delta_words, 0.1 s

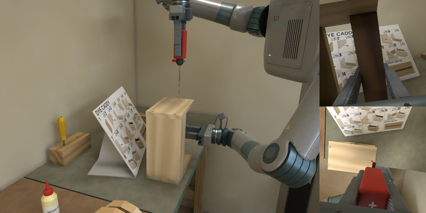R 79 78 967, 1 100 0, 36 0 93, 42. L 62 403 958, -94 0 34, 34 0 94, 50. Base. Camera 538, 0 30 95, 100 0 0

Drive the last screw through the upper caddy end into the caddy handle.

R down 6 near 1 tipaway 0 close 10 L right 0 tipaway 0 close 10 B500500500
